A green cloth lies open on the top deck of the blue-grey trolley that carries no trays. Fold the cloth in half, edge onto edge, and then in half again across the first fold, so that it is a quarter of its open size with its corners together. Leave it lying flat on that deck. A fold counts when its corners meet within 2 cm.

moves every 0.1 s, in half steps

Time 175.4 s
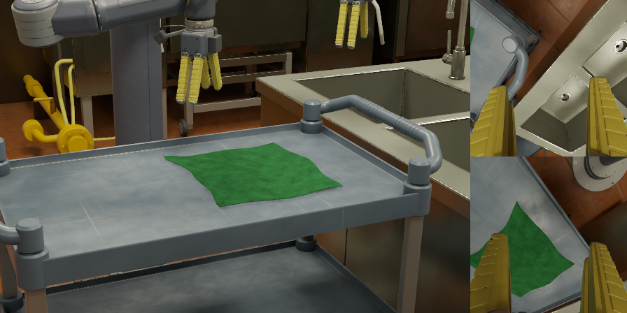C520 R480625684500600500537500593110e397578666 L574605736500600500537500593110e575544823

hold
R508500486499504497500 L485500488499504497500
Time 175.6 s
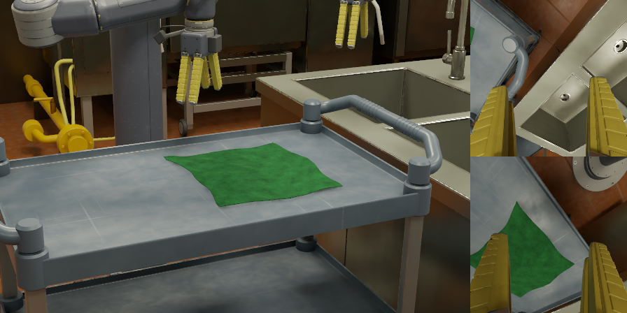C520 R481625683500600500538500593110e397578666 L574605736500600500537500593110e575544823

R521500467497510492500 L461500468498510495500
R532500450495514490500 L440502449497514492500
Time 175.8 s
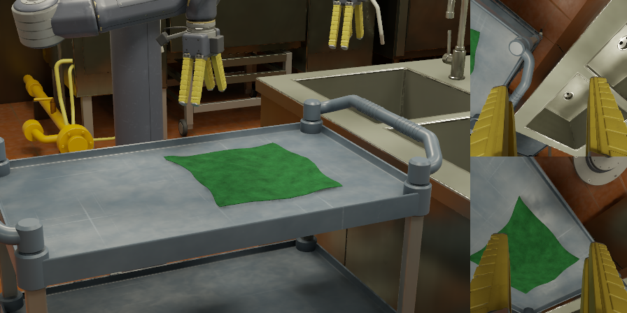C520 R483625680503600499541500591110e397578666 L570605733502600499540500592110e573544820

R539502438494518487500 L427504440495518490500
R544502429492522486500 L417506432494522489500
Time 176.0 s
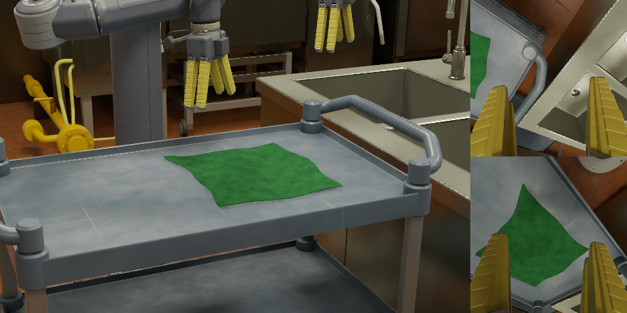C520 R487625674507600497547500588110e398579666 L562605727506600497546500589110e570544814

R547504424489524485500e517522506 L409508424494524489500e458508430
R551504417488524482500e522526509 L402512420492524488500e452514426
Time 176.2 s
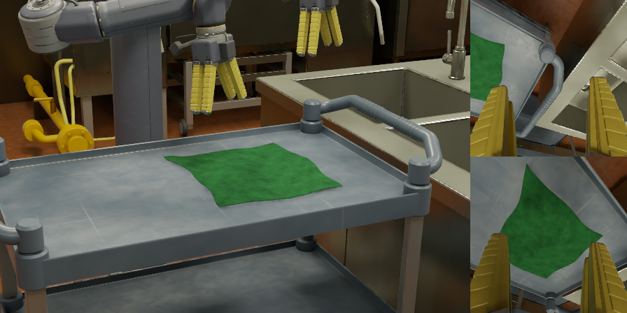C520 R493626663513599491556500583110e400581667 L550607716510599493556500583110e566544806

R555506414488526482460e527524508 L399516416492524488460e446514423
R556508410485528483500e533522509 L396522413489526489500
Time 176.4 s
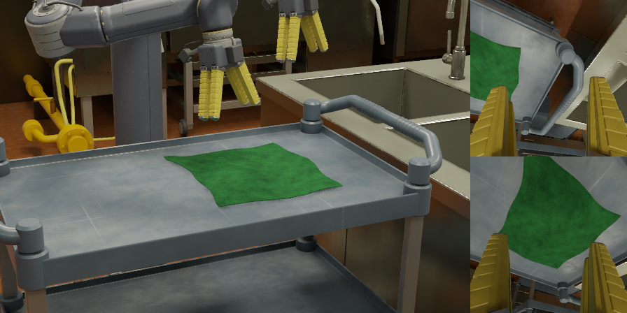C520 R499626653517597486564500577110e403584667 L538608707514598489564500577110e559546797

R557510408483528483500e539524511 L396530413489528489500
R557512408483526483500 L398538415487528489500
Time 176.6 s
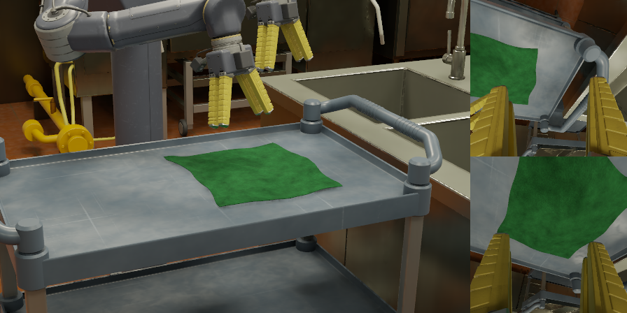C520 R506628643521595479572500569102e408586669 L527612697516597484572500570108e552548789

R556516410482526485500 L399546416487528489500
R555520414482526486500 L408554422487526491500
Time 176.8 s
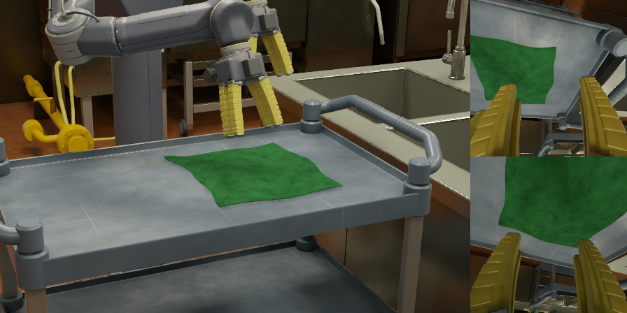C520 R512630633523593471578500562077e414588670 L516617688518596478579499562085e543551781

R551522417482526486500 L416562429486526492500e434556453
R546526426481524488500 L427570440488524493500e441564464
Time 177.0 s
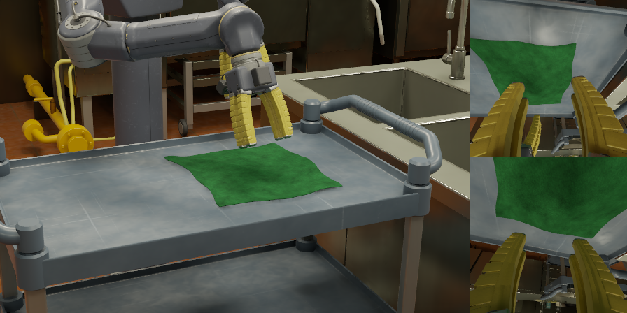C520 R517632625524590464584500554071e420590672 L507625681519594472584500554071e536557775

R540530434483522489500 L438576448488522493500
R534534445484520492500 L453574460487518495500
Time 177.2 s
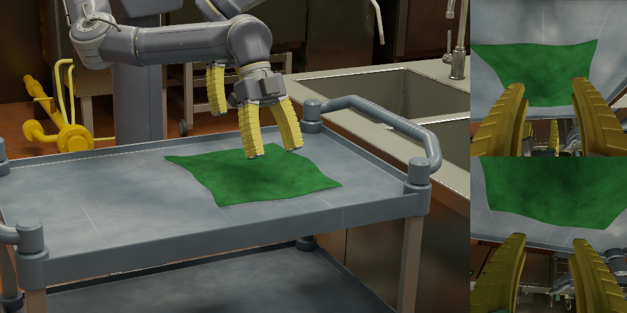C520 R521636618523587457588500548071e426591674 L500633675519592467588499547071e529563772

R528536455486516492500 L468570473489516496500
R519526473489510496500 L483550483493512497500
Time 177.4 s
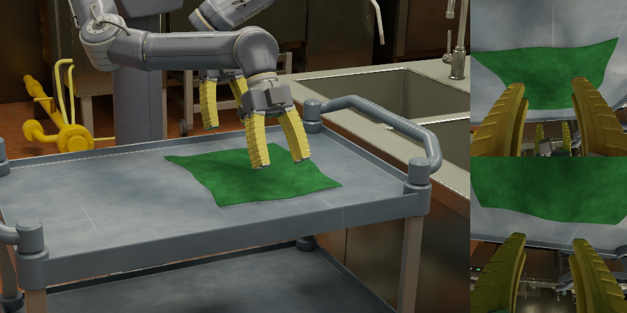C520 R524640613523585452590500543071e430592676 L497640673518591463591500542071e525569771

R506512490 L494522493
hold
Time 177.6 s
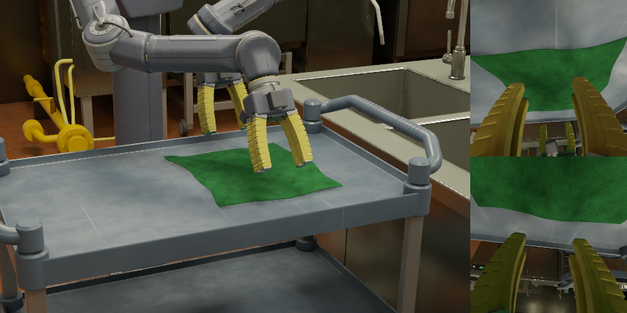C520 R524640613522584451591500542071e432593676 L497641672518591462591500541071e524571771

hold
L502502501
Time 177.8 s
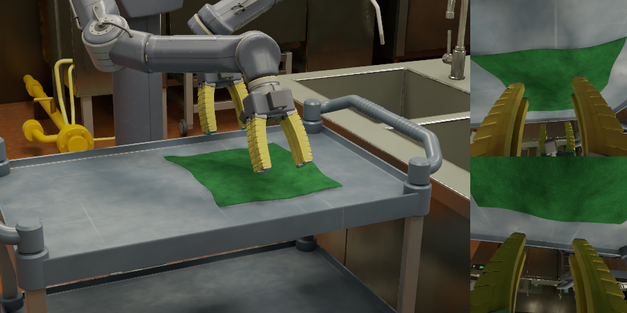C520 R524641613522584450591500542071e432593676 L497641672518591461591500541071e525571771

hold
hold
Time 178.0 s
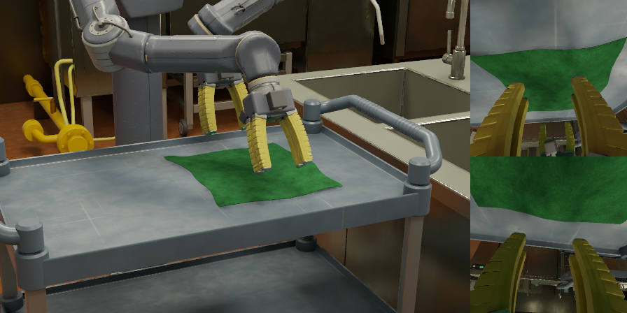C520 R524640613523584450591500542071e432593676 L497641672518591461591500541071e525571771

hold
L502502501
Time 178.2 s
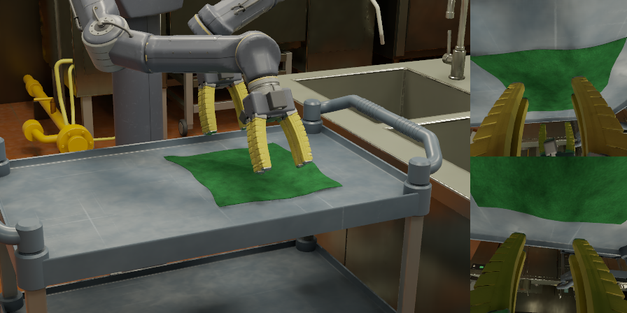C520 R524640613523584450591500542071e432593676 L497641672518591461591500541071e525571771

hold
hold
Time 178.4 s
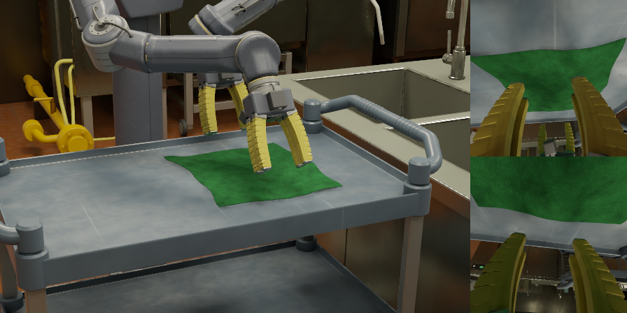C520 R524641613523584450591500542071e432593676 L497641673518591461591500541071e525571771

R500504500 L500504500
R500522500 L499522502
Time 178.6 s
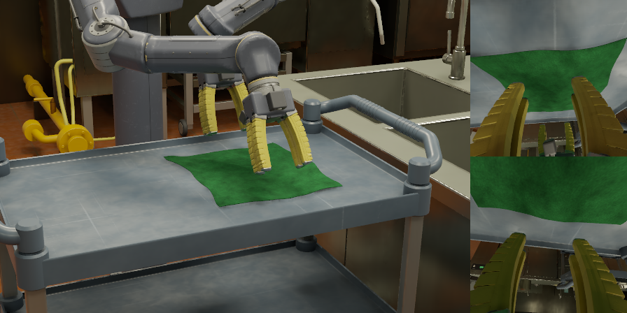C520 R524641613523584450591500542071e432593676 L497642673518591461591500541071e525571771

R501542503 L497542501
R501552503 L497552501
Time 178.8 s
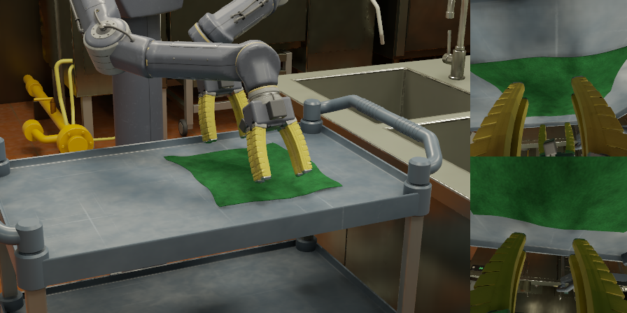C520 R524647613522584451591501542071e432595677 L497648673518591461591500541071e524574771

R499550502 L500550500e486540503
R499538502 L500538500
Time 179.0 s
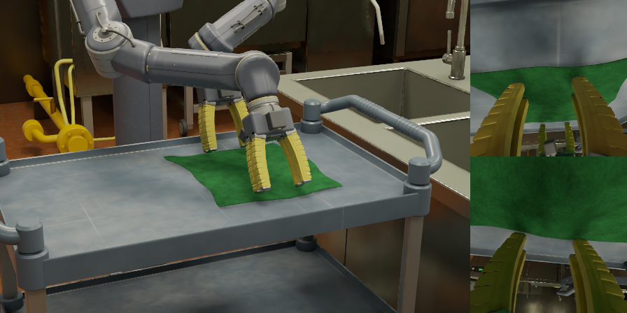C520 R524652613522584451591501542071e433597679 L497653673518591462591500541071e522578772

R502524501 L500522500
L499510502
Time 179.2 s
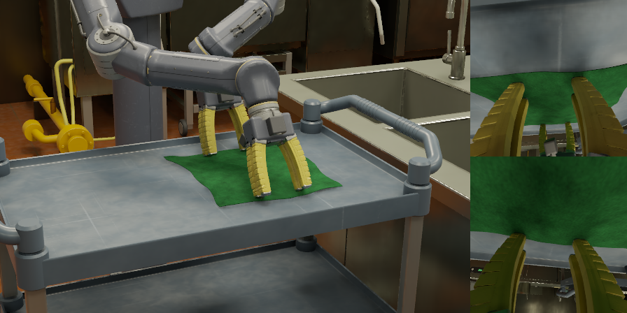C520 R524654613523584450591500542070e433598679 L497654673518590461591500541071e521580772

hold
R498502499
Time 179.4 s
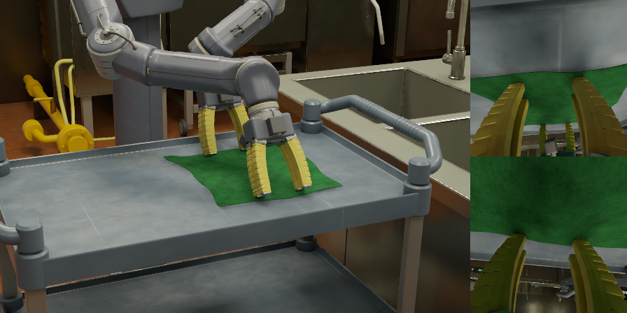C520 R524654613523584450591500542070e433598679 L497654673518590461591500541071e521580772

R498502499501500498490 L500504500500498500490
R500502500500500500490 L500504500500498500490
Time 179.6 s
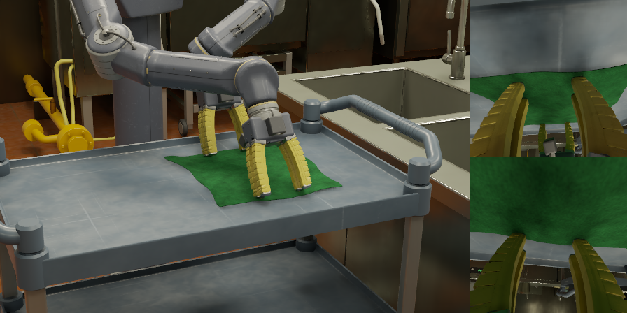C520 R524654613523584451591500542070e433598679 L497654673518590461591500542070e521580772

R500502500500500500490 L500504500502500501490
R500500500500500500490 L500504500502500501490
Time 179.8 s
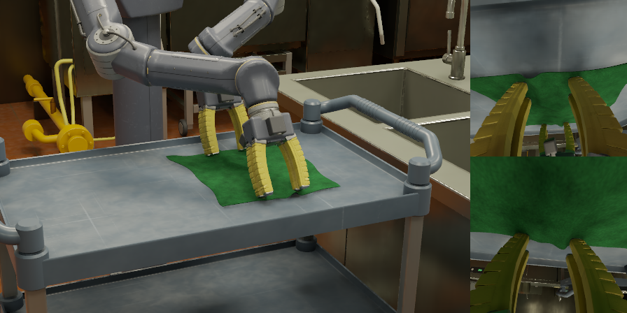C520 R524654613523584450591500542061e433598679 L497654673518591462591500542062e521580772

R499502497500500500495 L500504500500500500494
hold
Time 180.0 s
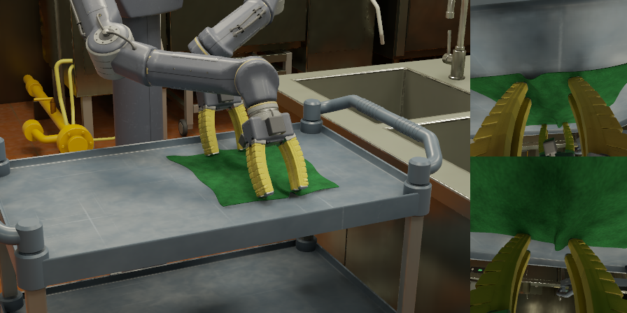C520 R524654613523584450591500542057e433598679 L497654673518591462591500542061e521580772

hold
hold
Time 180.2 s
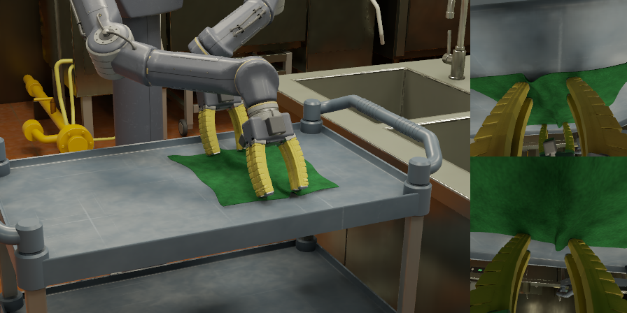C520 R524654613523584450591500542057e433598679 L497654673518591462591500542057e521580772

R502502501500500500490 L499504502500500500490
R500502500500500500490 L499504502500500500490
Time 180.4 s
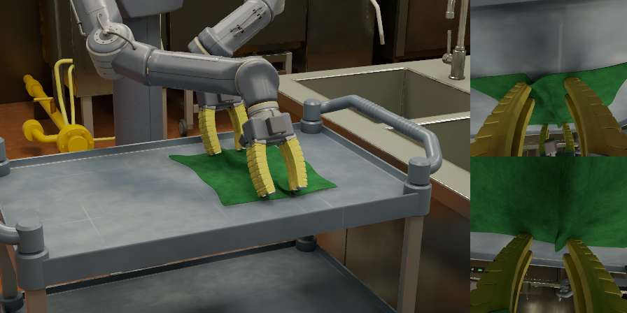C520 R524654613523584450591500542048e433598679 L497654673518591461591500542048e521580772

R500502500500500500490 L500504500500500500492
hold
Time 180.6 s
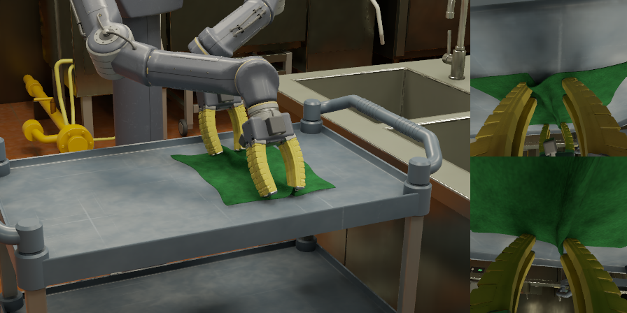C520 R524654613523584450591500542042e433598679 L497654673518590461591500542043e521580772

hold
hold
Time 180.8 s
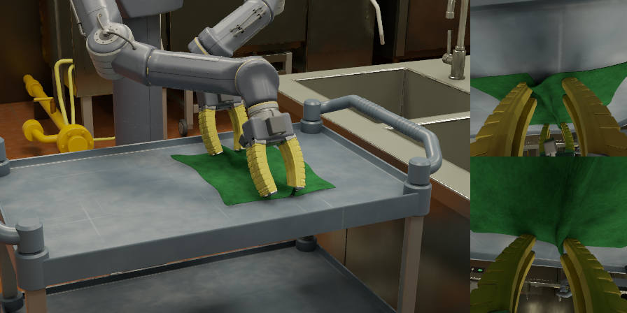C520 R524654613523584450591500542042e433598679 L497654673518591461591500542043e521580772

R500502500501500498490 L499504502500500500490
R500504500500500500490 L499506502500500500490
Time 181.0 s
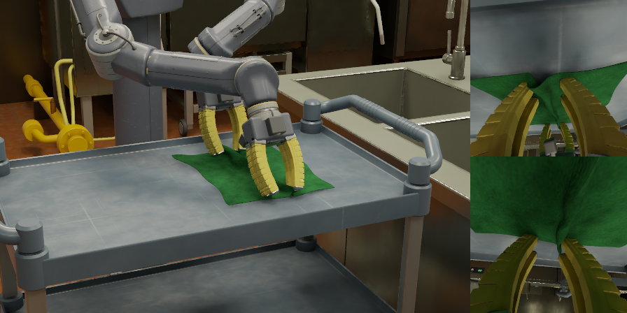C520 R524654613523584451591500542033e433598679 L497654673518590461591500542035e521580772

R500504500500500500490 L500506500500500500490
R500506500500500500490 L500508500500500500490
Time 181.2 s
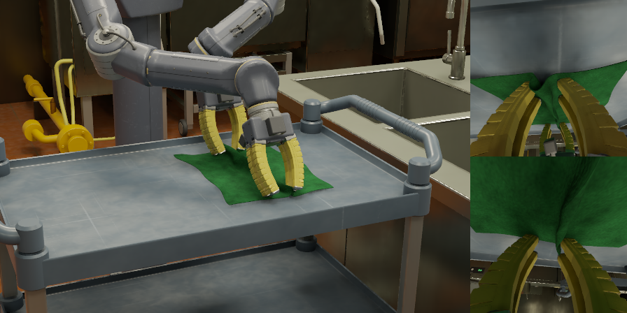C520 R524654613523584451591500542033e433598679 L497655673518590461591500541029e521580772

R501506498500500500490 L500508500500500500490
R501508498500500500490 L500510500502498501490
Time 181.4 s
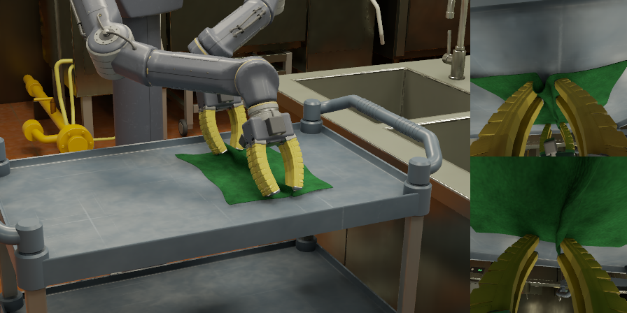C520 R524654613523584450591500542027e433598679 L497655673518590461591500542018e521580772

R500508500500500500490 L500510500502498501490
R500508500500502500490 L499510502500500500491
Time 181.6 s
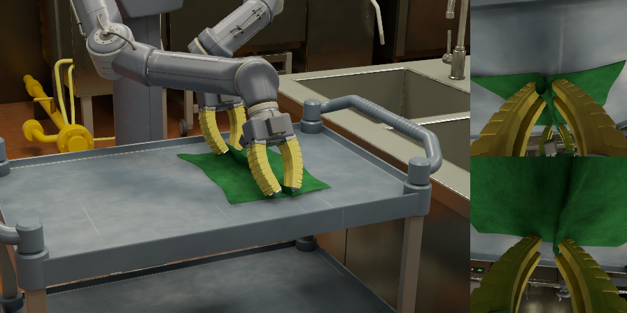C520 R524654613523584450591500542021e433598679 L497655673518591462591500542009e521580771

R500508500500502500490 L501510503500500500494
R500508500500500500492 L502508501500500500500
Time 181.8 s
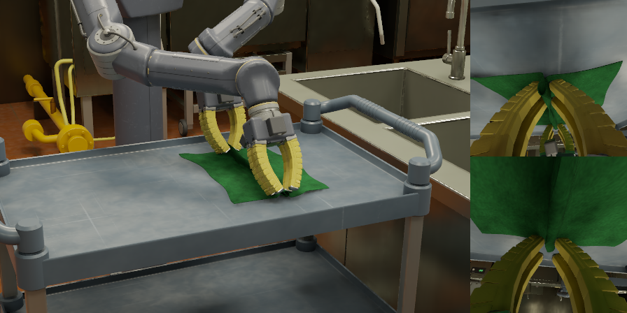C520 R524654613523584450591500541012e433598680 L497655673518591462591500542004e521580772

R498508499500500500493 L500508500
R498508499500500500495
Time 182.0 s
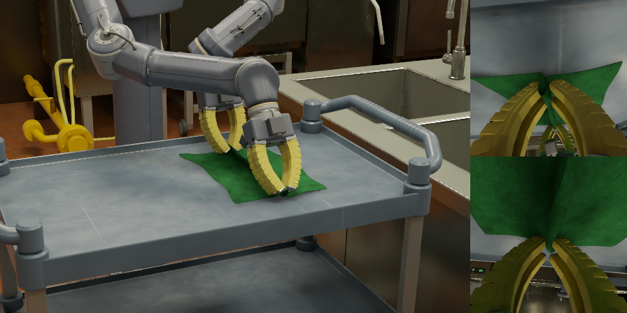C520 R524654613523584450591500541004e433598680 L497655673518591462591500542004e521580772

hold
hold
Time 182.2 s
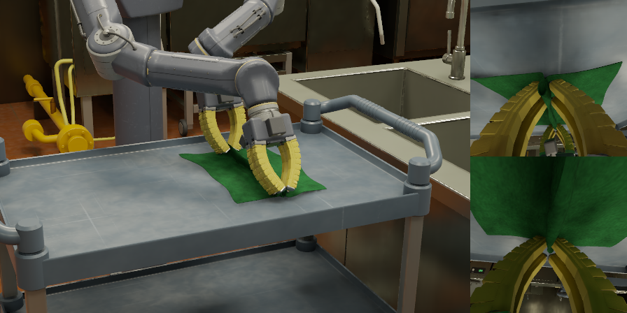C520 R524654613523584450591500542002e433598680 L497655673518591462591500542004e521580772

hold
hold
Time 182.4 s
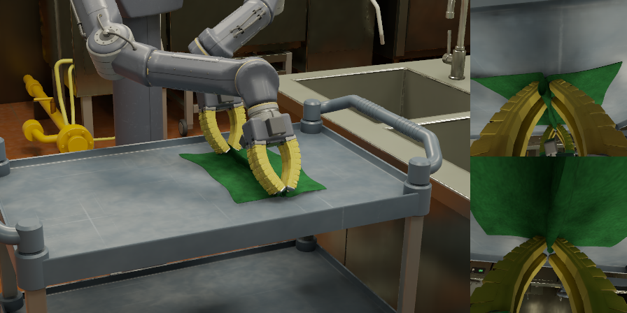C520 R524654613523584450591500542002e433598680 L497655673518591462591500542004e521580772

R501488498499498502500 L498490499493498506500
R501470498497498503500 L497470497487498512500
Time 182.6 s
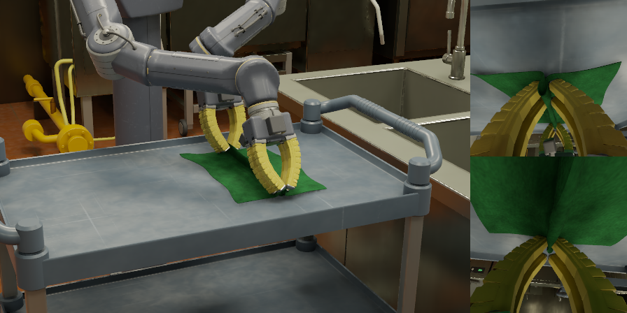C520 R524652613522584450591501542002e433598679 L497653673515590459590504542003e522581772

R501450498494496504500 L496452494483498517500
R501440498493494506500e497472486 L487442491481494521500
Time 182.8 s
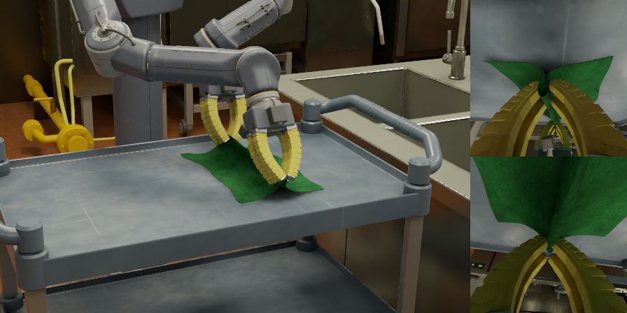C520 R524646613522583449590504544002e432597678 L496647672510588453589513543003e527580775

R504436495495490507500 L480436484480490524500
R506436496495486507500 L476434480479486526500
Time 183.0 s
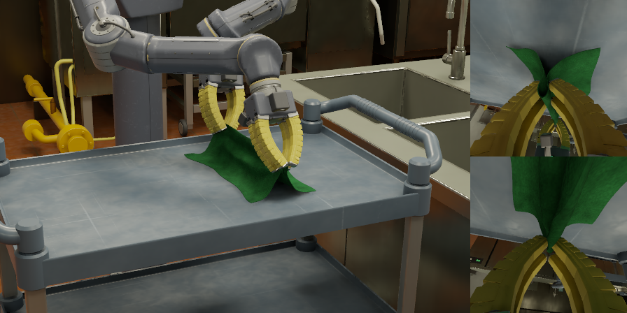C520 R525639613522582448588507548002e432593676 L493640670504585447585525546003e530580777

R504436495495482509500 L467436474478482528500e510500506
R503440497495478509500 L461440468480480529500e498500499
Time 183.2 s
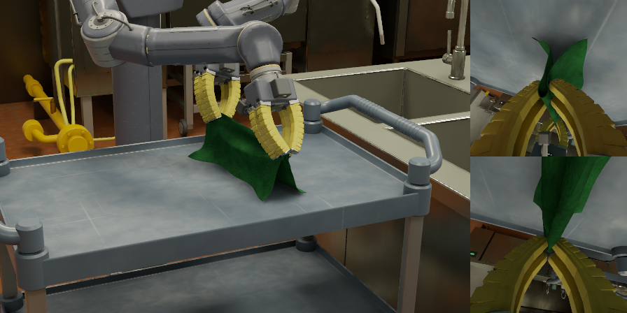C520 R525632612523582448584511554002e431590675 L489633667499580440579538549003e532580778

R506446496495476509500 L458444464484480530500e487500491
R505454498497476507500 L458452464487480529500e482492486
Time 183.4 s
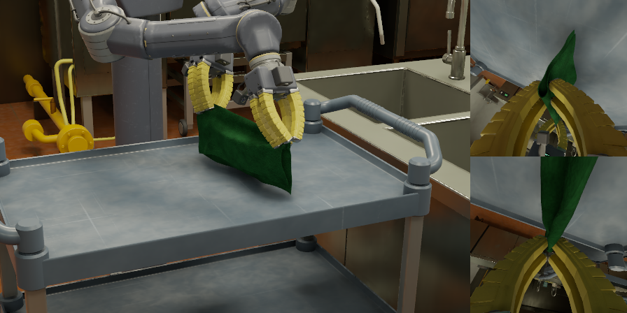C520 R526627612525582448578515561002e431587674 L485627663495577436569549553003e530580777

R503462499499478508500 L464462467490480526500e478492485
R500470500498482506500 L468470471491484522500e480494486
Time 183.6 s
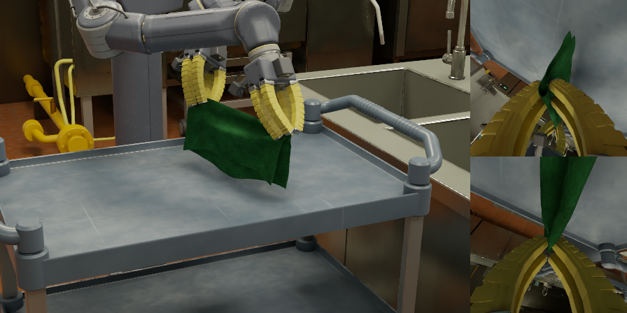C520 R526623612527582450572517567002e430585672 L481623659492574433560557556003e528579775

R502484501499490504500 L483484483495492513500
R502496501
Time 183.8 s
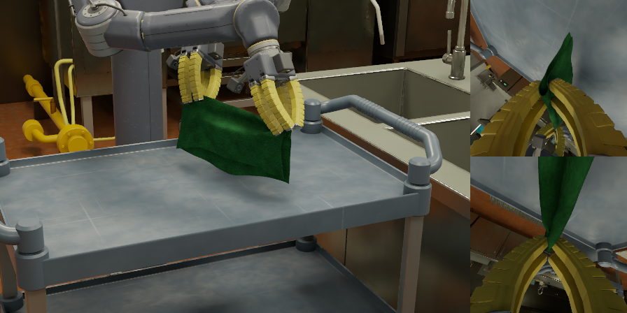C520 R526621612527582450570518569002e430584672 L479622658491573432557560556003e526578774

L500500500
R500500500
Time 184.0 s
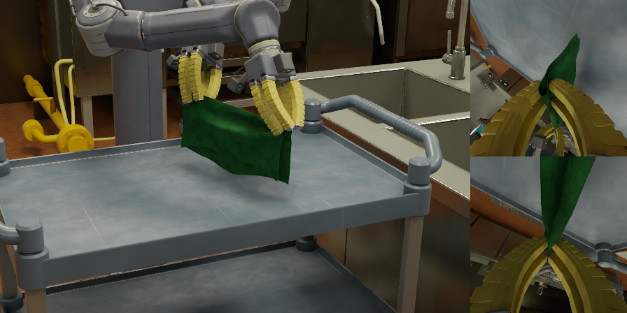C520 R526622612527582451570518569002e430583672 L479622658491573432557560556003e526578774

hold
hold
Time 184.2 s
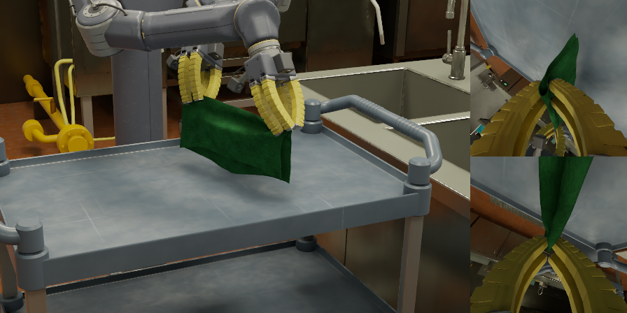C520 R526622612527582450570518569002e430583672 L479622658491573432557560556003e526578774

L501500498
hold
